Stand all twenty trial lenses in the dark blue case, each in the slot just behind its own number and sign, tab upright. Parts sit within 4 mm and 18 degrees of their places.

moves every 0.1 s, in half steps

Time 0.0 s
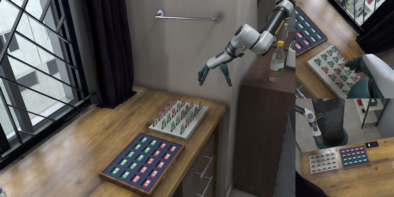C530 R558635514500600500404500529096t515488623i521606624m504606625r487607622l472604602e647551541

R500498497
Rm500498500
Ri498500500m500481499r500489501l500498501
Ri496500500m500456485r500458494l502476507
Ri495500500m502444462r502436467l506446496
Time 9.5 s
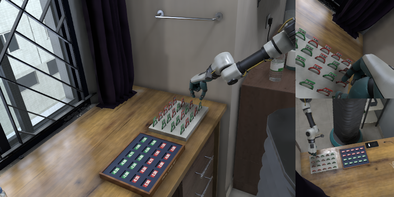C530 R544665542494600504421493561012t515528624i515565626m506543575r490540566l478539560e624577487

hold
R499494496
hold
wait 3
R500510497
R502534496
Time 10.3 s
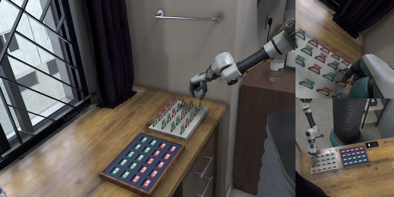C530 R543665542494600504421492561012t515528624i515565626m506543575r490540566l478539560e624579487

R498548489
R491544481499500499500
R489526480
R493510487
hold
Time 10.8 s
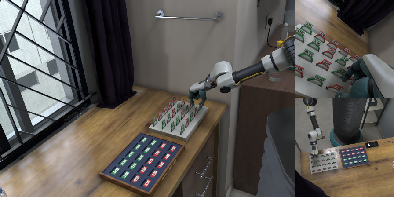C530 R542675539494600503421494561012t515528624i515565626m506543575r490540566l478539560e623592480

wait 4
R500494497
hold
hold
hold
R500520497t500506500i501493500
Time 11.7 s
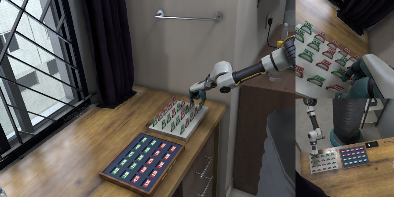C530 R542674540494600503421494561012t515528624i515565626m506543575r490540566l478539560e623592480

R500542500503502500500
R500540497i501493500
R497514497t500505500i501493500
Rt500505500i501493500
R500494497500500500500i501493499
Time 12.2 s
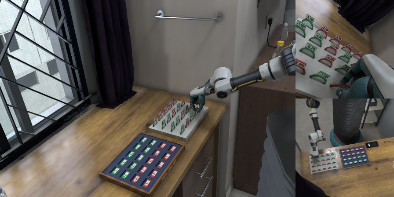C530 R542681540494600505422493562000t516535625i516555626m506543575r490540566l478539560e619598476

Rt499505500
R500496497t499501499
Rt500506498i501494498m500500498r500500499l501500499
Ri501492498m500500497r500500497l501500497
Rt501506498m500500497
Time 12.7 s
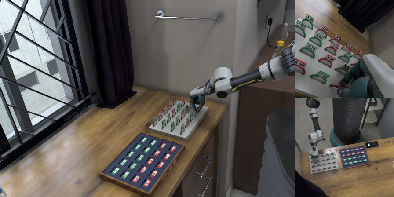C530 R542681540494600504422493562000t515537624i517552626m506543573r490540565l479539559e619598476

R499494496m500500497r500500497
R499482496i501494498m500500497r500500497l500500498
R500466497m500500497l500500498
R500444497
R497432491m500500497r500501498l500501498
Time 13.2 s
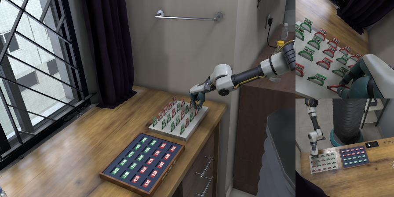C530 R542676540494600504422493562000t515537624i517552626m506543569r490540561l479539555e622593479

R484430477
R469440458
R450458435
R435476416
R427488404
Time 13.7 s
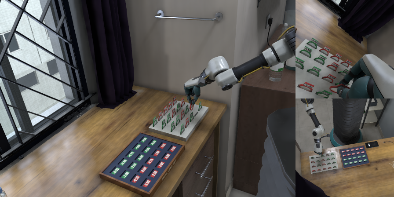C530 R533664529494600505422493562000t515538624i517552626m506543566r490541559l478540554e624586483

R424494401
R422496403
R424498404
R422498406
R424498404
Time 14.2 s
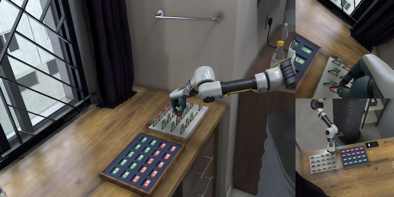C530 R515664506494600504422493562000t515538624i517552626m506543566r490541559l478540554e614610466

R424496404
R424498404
R425502406
R428508409
R439524423
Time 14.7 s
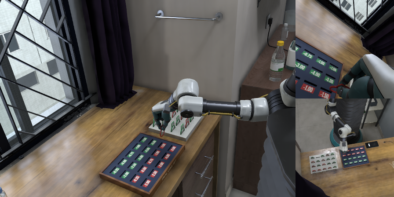C530 R497664483494600504422493562000t515538624i517552626m506543566r490541559l478540554e595625441

R455540443
R476550468
R491544484
R497528494
hold
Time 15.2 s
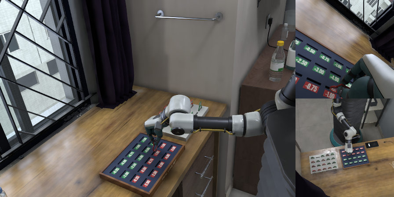C530 R490674475495600504422493562000t515538624i517552626m506543566r490541559l478540554e588627431

hold
hold
R499498499
R494500500t502506498m500501500r500501500
R493502501
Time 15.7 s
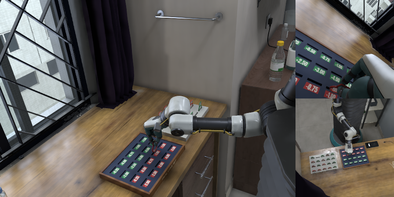C530 R489675475494600504422493562000t516538624i517552626m506544566r490541559l478540554e587627431

R493504501
R496508501
R497508500
R501512499
R503516497
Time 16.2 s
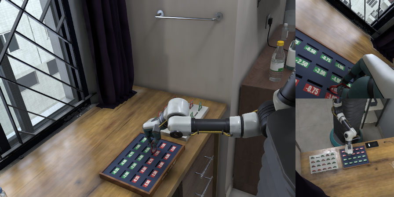C530 R489677476494600504422493562000t516538624i517552626m506544566r490541559l478540554e586627431

R503522497
R501518499
R501512499
hold
hold
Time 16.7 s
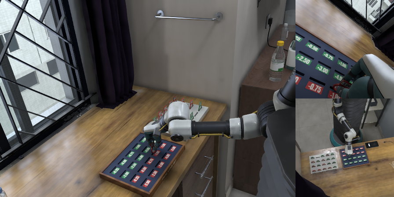C530 R489680476494600504422493562000t517538624i517552626m506544566r490541559l478540554e585627431

hold
R501492499
R501486499
R501486499
hold
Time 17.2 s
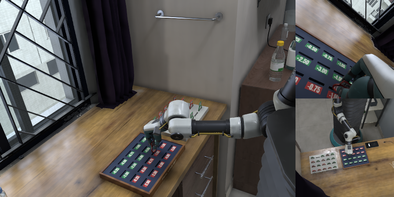C530 R489679476494600504422493562000t517538624i517552626m506544566r490541559l478540554e586627431

R500494497t500505499
hold
hold
R500498503493500504500
R500498506487500507500
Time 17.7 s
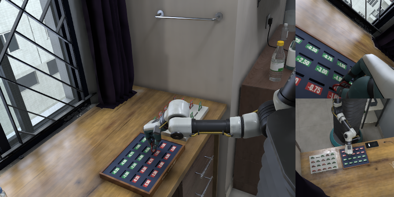C530 R489679476493600502422493562000t516537624i517552626m506544566r490541559l478540554e586627431

R498502507490500507500
R497504503
R497506500499500501500
R496506498500498500500
R499510499500494500500
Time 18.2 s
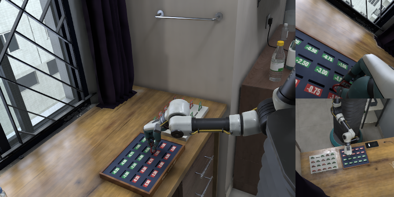C530 R488681477491600498421494561000t516537624i517552626m506544566r490541559l478540554e586626434

R500512497501490501500
R503512497501488501500
R503512497501490501500
hold
hold
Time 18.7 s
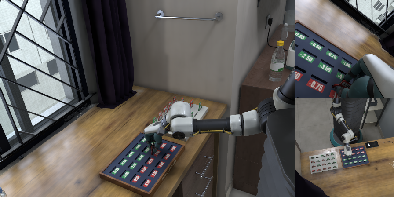C530 R488684477490599498417493556000t516537624i517552626m506544566r490541559l478540554e587626434

hold
Rt500504499i501495499
Rt500501500i500498500
Rt500499500i500501500
Rt500497500i499504500
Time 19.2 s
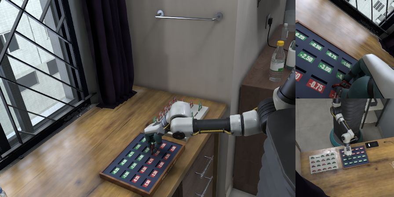C530 R488684477490599498417493556000t516536625i517553626m506544566r490541559l478540554e587626434

Rt500495500i499505500
Rt499488500i498515500m500499504r500500502l500500502
Rt500493500i499511500m500499505r500498503l500500503
Rt499497500m500499505r500498504
Rm500499503
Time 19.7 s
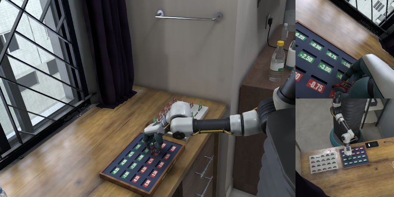C530 R488684477490599498417493556012t515527625i515566626m506543572r490540563l478540557e587626434

Rm500500502r500500502l500500502
R500492497m500500502r500500502
R501460499
R503426503r500501502l501499502
R516420520
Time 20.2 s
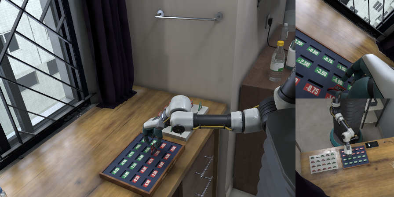C530 R488675477490599498417493556012t515528625i515566626m506543574r490540565l479540559e588626436

R536442541l501499501
R555468561500502497500
R564480577
R568492581501504499500
R570496583
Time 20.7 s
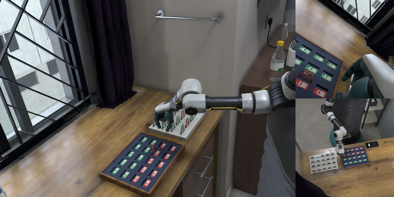C530 R502670494491600499418493557012t515528625i515566626m506543574r490540566l479539560e601621452

R568498581503502497500
R568496581503502497500
R570498583
R568498581501504499500
R568498584
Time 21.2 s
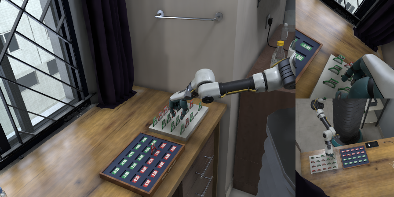C530 R519670514492600500419494559012t515528625i515566626m506543574r490540566l479539560e615607469

R568498581501504499500
R568498581504502499500
R568498581504502499500
R570498583503502497500
R568498581501504499500
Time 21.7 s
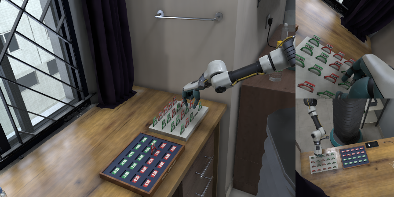C530 R536670535494600502420494560012t515528625i515566626m506543574r490540566l479539560e621592480

R568502581
R565506578503502497500
R553516563503502497500
R534522539
R517518515
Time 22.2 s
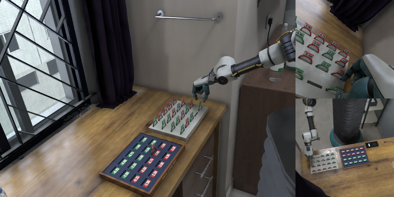C530 R549674551494600503421493561012t515528625i515566626m506543574r490540566l479539560e620588483

hold
hold
hold
R499496496
R499500496t500506500i500494500
R499520496
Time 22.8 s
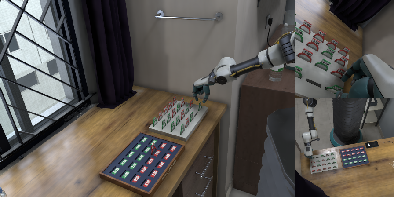C530 R549675551495600504421494561010t515529625i515565626m506543574r490540566l479539560e619590482

R499538493t500506500i500493500
R499532493t500506500i501493500
R497512494t500505500i501493500
Rt500506500i501493500
Rt500506499i501494499
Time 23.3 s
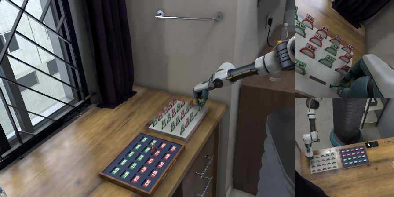C530 R548681551495600503421494561000t515538625i516555626m506543574r490540566l479539560e615595480

Rt500503499
Rt501506497i501493497m500500498r500500498l500500498
Rt501507497m500500497r500500497
Ri501496498m500500497l500500497
Ri500497499m500500497r500500497
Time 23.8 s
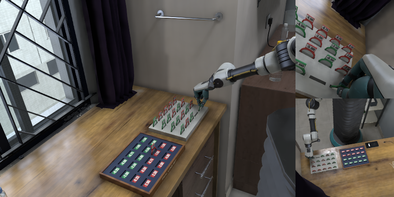C530 R549681551495600504421494561000t515537625i517550625m506543571r490540564l479539558e615595480

R502494496m500500497r500500497l500500498
R502482496m500500497l500501498
R500466497
R499442496m500501498r499501498l500501498
R495430491
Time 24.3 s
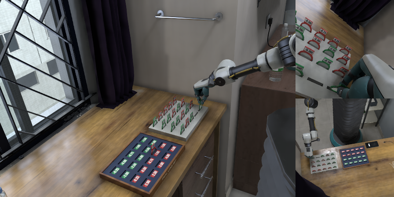C530 R549676551495600504421494561000t515537625i517551625m506543567r490540560l478540555e618591482

R481428477
R466440461
R445458442
R430476431
R423488424
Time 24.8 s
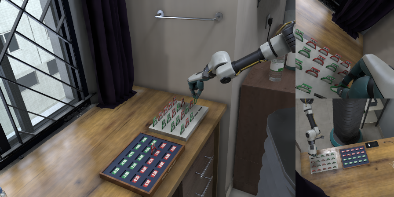C530 R539664542495600504421493561000t515537625i517551625m506544567r490541559l478541554e622582486

R422494423
R423496424
R420496424
R422496425
R420496424
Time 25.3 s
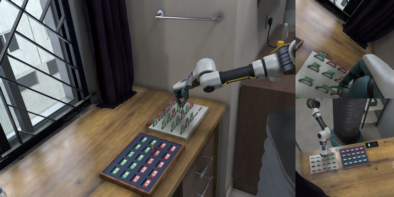C530 R520664524495600504421494561000t515537625i517551625m506544567r490541559l478541554e615600476

R422498425
R420498424
R422498425
R422498425
R423500427
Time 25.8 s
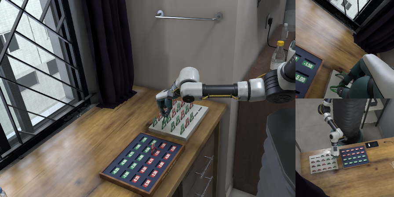C530 R501664506495600504421494561000t515537625i517551625m506544567r490541559l478541554e598616460

R426506427
R435524437
R452540452
R471550469
R486544485
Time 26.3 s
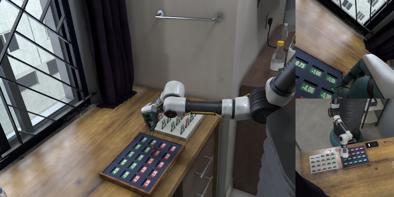C530 R487671493495600504421494561000t515537625i517551625m506544567r490541559l478541554e582622444

R497526494
Ri500498499
hold
hold
hold
R500500500
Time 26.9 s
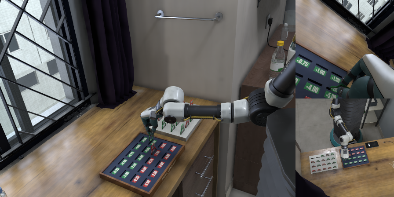C530 R486675492495600504421494561000t515537624i517551625m506544567r490541559l478541554e581622443

R497504503
R496504501
R497504500
R499506499
R497508500
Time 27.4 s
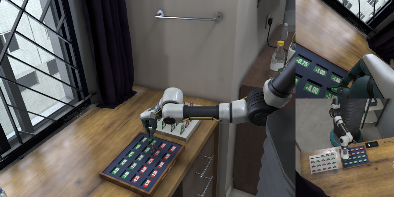C530 R485676493495600504421494561000t515537624i517551625m506544567r490541559l478541554e580622443

R499512499
R500516497
R501518499499500499500
R500514500
R500506500
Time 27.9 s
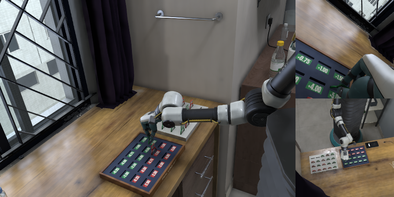C530 R485681493495600503421495561000t515537624i517551625m506544567r490541559l478541554e578622442

hold
hold
hold
hold
Rt502509498
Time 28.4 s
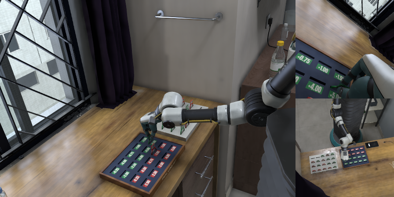C530 R485681493495600503421495561000t515537624i517551625m506544567r490541559l478541554e578622442

R501498499
hold
hold
Rt501506498
Rt500502499i500499500
Rt500499500i500501500
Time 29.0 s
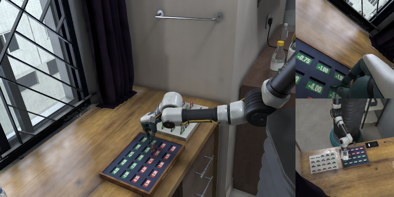C530 R485681493495600503421495561000t515537625i517551625m506544567r490541559l478541554e578622442

Rt500497500i499504501
R501498499t500495500i499505501
Rt500486499i498517500m500500503r500500502l500499502
Rt500489500i498518500m500499505r500500503l501498503
Rt500496500i499513500m500500506r500500504
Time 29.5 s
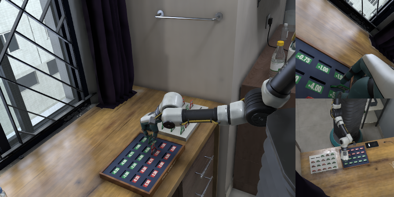C530 R485682493496600503421495561013t515525625i515563626m506544569r490541561l478540555e578622442

Rt500502500i500503499m500500502r500501503l501499503
Rm500500502r500500502
R500492497m500500502r500500502
R501470499l500500501
R507446502r500500502
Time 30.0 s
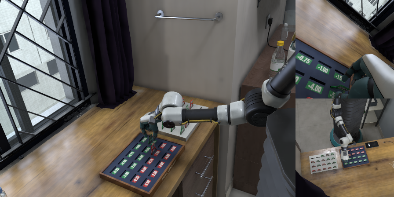C530 R485680493496600503421495561013t515527625i515566625m506544574r490541565l479538559e578622442

R524438516r500499501l500501501
R544450530
R567468545
R578480553
R583492556
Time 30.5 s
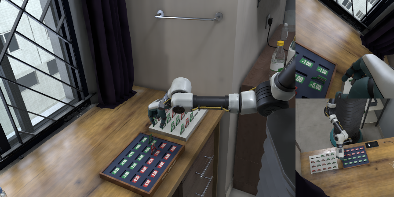C530 R496670501495600503421495561013t515527625i515566625m506544574r490540566l478539559e592620453

R583496559
R585498558
R583498559501500501500
R583498559
R583500559
